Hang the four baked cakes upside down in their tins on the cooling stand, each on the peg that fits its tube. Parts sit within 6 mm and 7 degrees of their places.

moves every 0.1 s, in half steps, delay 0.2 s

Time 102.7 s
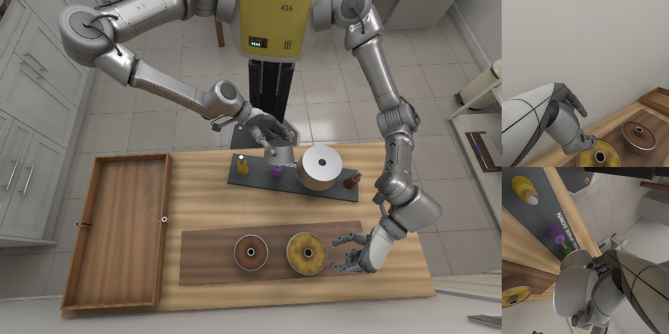C567 R520663333558530425552558563081t511505634i526604635m506600635r489596631e404593372 L557672256438579503523514596024t514477634i516421635m507454580r489456571e619663359

R507538508560504496500t501537495 L495574496515518505500
R505536504554506495500t501537495 L485558504513516506500
R501532503544504497500t501537495 L480540508511514505500
R501524503529502499500t501537495 L485522508508510502500
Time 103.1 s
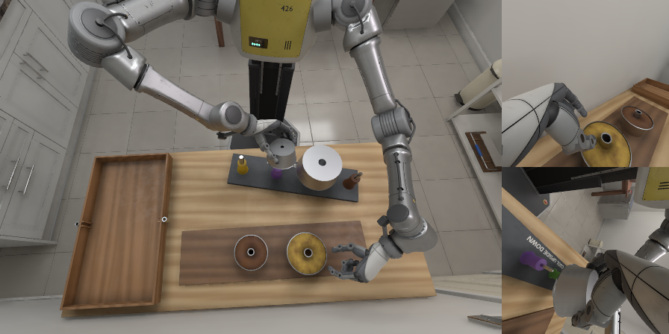C567 R523673336558561446554521581081t511505634i526604635m506600635r489596631e413589367 L560691253436574520535505594024t514477634i516421635m507454580r489456571e611661354

R500516504513502500500t501537495 L489508508504506500500
R498510504504502500500t501538495
R498504504t501538495 L497498507
R498500504500500500500t501537494m501487499
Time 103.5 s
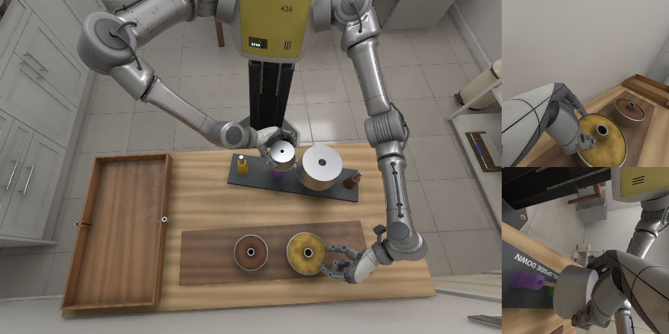C567 R524680336558571460556501583081t511505634i526604635m506600635r489596631e418591364 L557697254436571530542500591024t514477634i516421635m507454580r489456571e604657349

Rt501537494
Rt501537495i497475501 L498496504
Rt501537495
Rt501537495
Rt501537495
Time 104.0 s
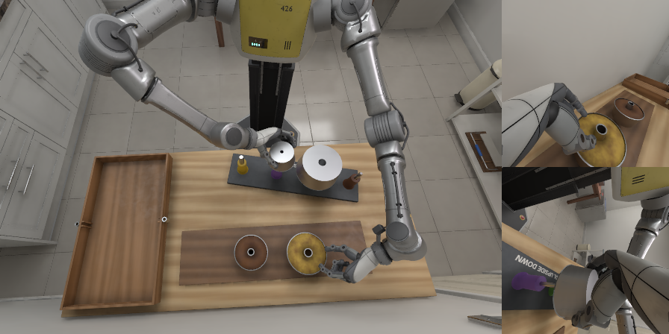C567 R524680337557572461556500583081t511505634i526604635m507600635r489596631e418592364 L557697254436571530542500591024t514477634i516421635m507454580r489456571e604658349

Rt502537495
Rt502537495
Rt502537495
R496498503t502537495 L496496505
R495498502t502537495 L495496506
Rt502537495 L495496506
Rt502537495
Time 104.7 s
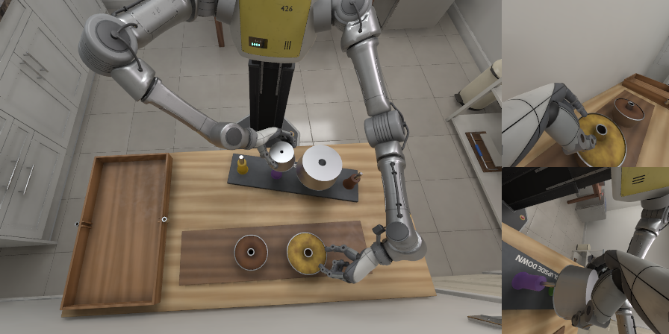C567 R524680337557572460556500583081t511505634i526604635m507600635r489596631e418592364 L556697254436571530542500591024t514477634i516421635m507454580r489456571e603658349

Rt502537495
Rt502537495
R500500504501500503500t502537495 L497498505
R500502504502500505500t502537495 L495498506
R501502503503500508500t502537495 L492502507
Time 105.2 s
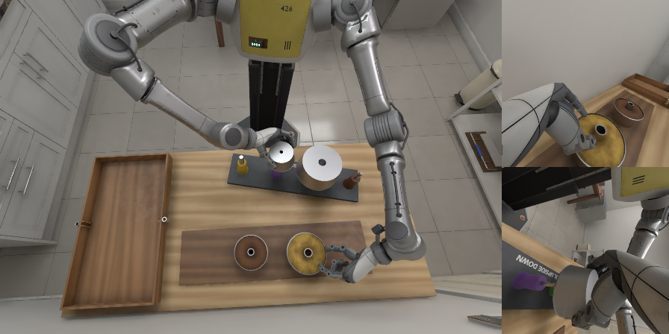C567 R523681336557572461556500583081t511505634i526604635m507600635r489596631e418592364 L556697254436571530542500591024t514477634i516421635m507454580r489456571e604658349

R501504503503500508500t502537495 L490504506
R501504503502500505500t502537495 L490504506
R498508504t502537495 L490502506
R498510504t502537495 L489504508
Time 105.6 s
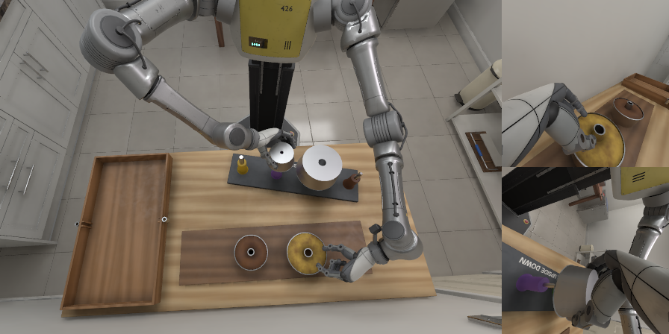C567 R524682337553576462556502583081t511505634i526604635m507600635r489596631e422589363 L555698254436571530542500591024t514477634i516421635m507454580r489456571e603659350

R498510504t502537495m500487499 L489504508
R498508504t502537495 L489504508
R498508504t502537495 L492504507
R499508502t502537495 L492504507
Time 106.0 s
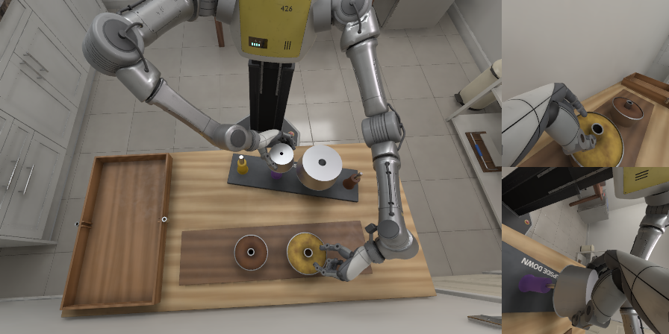C567 R524684337553576462556502583081t511505634i526604635m507600635r489596631e422590362 L553700255436571530542500591024t514477634i516421635m507454580r489456571e603660350

R499508502t502537495 L489504508
R498510504t502537495 L489504508
R498510504t502537495 L489504508
R498508504t502537495 L490504506
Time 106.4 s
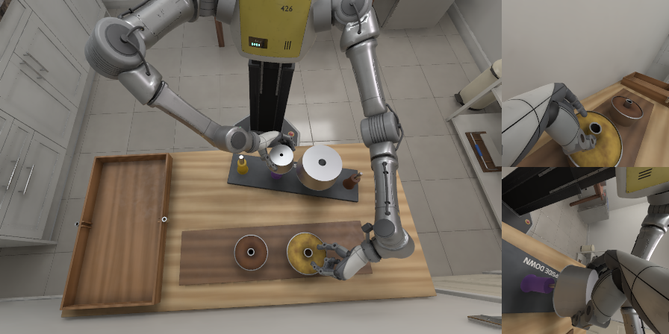C567 R524687337553576462556502583081t511505634i526604635m507600635r489596631e423592362 L551702256436571530542500591024t514477634i516421635m507454580r489456571e602661351

R498508504t502537495 L490504506
R498508504t502537495 L489504508
R498510504t502537495 L491504509
R499510502t502537495 L492504507
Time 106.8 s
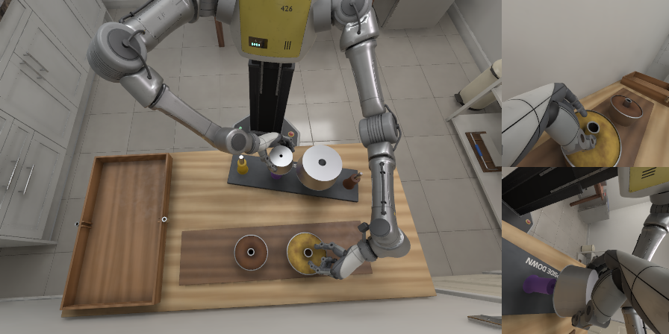C567 R524689337553576462556502583081t511505634i526604635m507600635r489596631e422594361 L549703256436571530542500591024t514477634i516421635m507454580r489456571e602663351

R499510502t502537495 L492504507
R496508503t502537495 L490504506
R496508503t502537495 L490504506
R498508504t502537495 L492504507
